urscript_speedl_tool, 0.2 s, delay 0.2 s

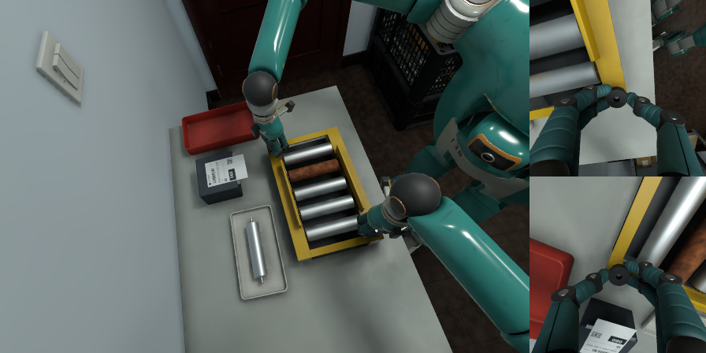R -63 673 401, 1 100 0, 64 0 -77, 20, tips 0 -19 145, 12 18 147, -12 18 146. L 186 670 149, 0 100 -1, 100 0 -5, 19, tips 0 19 145, 12 -17 146, -12 -17 146. Base. Camera 1547, -12 90 41, 99 13 0

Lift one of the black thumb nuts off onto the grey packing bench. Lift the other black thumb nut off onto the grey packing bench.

speedl(in_tool([0.001, 0.000, 0.000, 0.00, -0.01, -2.08]), a=5) # right
rq_move(246) # right
set_thumb([0.000, 0.000, 0.000]) # right
set_index([0.000, 0.000, 0.000]) # right
set_middle([0.000, 0.000, 0.000]) # right
speedl(in_tool([0.002, -0.001, -0.001, -0.01, 0.01, -2.07]), a=5) # left
rq_move(246) # left
set_thumb([0.000, 0.000, 0.000]) # left
set_index([0.000, 0.000, 0.000]) # left
set_middle([0.000, 0.000, 0.000]) # left
set_base([0.000, 0.000, 0.00])
